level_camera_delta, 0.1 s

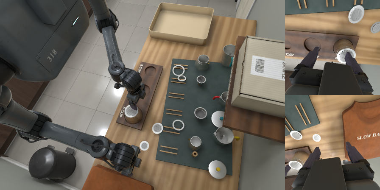R -144 804 77, 0 100 0, -33 0 -94, 86. L -129 841 390, 0 100 1, -43 1 -90, 89. Base. Camera 970, -12 89 44, 99 13 0

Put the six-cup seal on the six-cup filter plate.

R500500500 L543510543501511499500 B500500500
